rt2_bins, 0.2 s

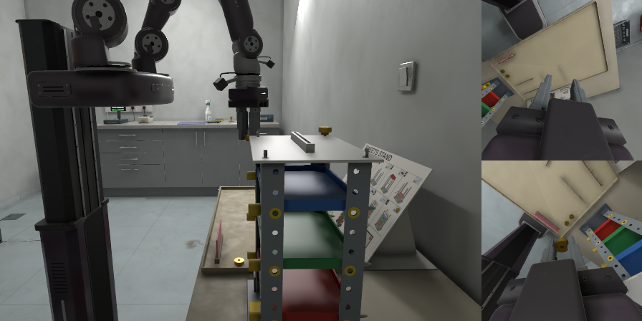R 380 -88 339, 1 0 -100, 78 -63 1, 26. L 386 302 419, 0 0 -100, 57 82 0, 39. Base. Camera 368 -927 444, -1 98 -20, 100 1 -1

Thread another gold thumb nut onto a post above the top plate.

0 127 108 161 128 127 183 255 128 128 128 128 128 128 149 128 128 128
